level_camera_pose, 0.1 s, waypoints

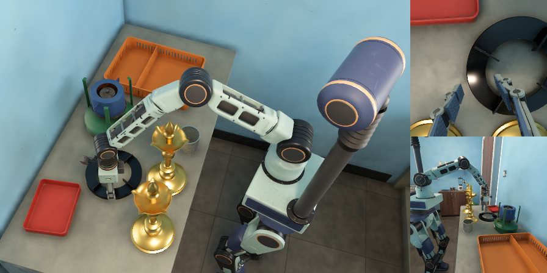R -205 1360 708, -1 100 1, -11 -1 99, 64. Base. Camera 1417, 8 81 58, 99 -10 0
R449840427499600501489499599064 B500500500

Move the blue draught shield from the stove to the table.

R448834428499600502489498599064 B501500500
